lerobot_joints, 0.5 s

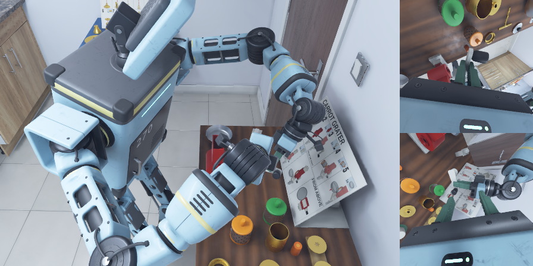R joints 99 39 -63 102 -71 69 -116, 475 -52 1209, 7 75 -66, -1 66 75, 57. L joints 118 22 -109 78 -45 71 38, 493 43 1066, -28 -43 -86, -3 -89 45, 7. Torso joints 488. Base. Camera 528 -587 1798, -29 65 -70, 91 41 0
{"right_j1.pos": 99.3, "right_j2.pos": 39.0, "right_j3.pos": -62.5, "right_j4.pos": 101.8, "right_j5.pos": -70.9, "right_j6.pos": 69.1, "right_j7.pos": -116.1, "right_grip.pos": 52, "left_j1.pos": 117.6, "left_j2.pos": 22.4, "left_j3.pos": -108.7, "left_j4.pos": 77.7, "left_j5.pos": -44.5, "left_j6.pos": 71.4, "left_j7.pos": 38.3, "left_grip.pos": 6, "t1.pos": 488.3, "forward.pos": 0.0, "left.pos": 0.0, "turn_left.pos": 0.0}

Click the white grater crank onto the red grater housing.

{"right_j1.pos": 99.3, "right_j2.pos": 39.0, "right_j3.pos": -62.5, "right_j4.pos": 101.8, "right_j5.pos": -70.9, "right_j6.pos": 69.1, "right_j7.pos": -116.2, "right_grip.pos": 52, "left_j1.pos": 117.9, "left_j2.pos": 24.1, "left_j3.pos": -102.2, "left_j4.pos": 72.1, "left_j5.pos": -34.0, "left_j6.pos": 70.2, "left_j7.pos": 48.9, "left_grip.pos": 0, "t1.pos": 488.3, "forward.pos": -0.2, "left.pos": 0.0, "turn_left.pos": 0.0}
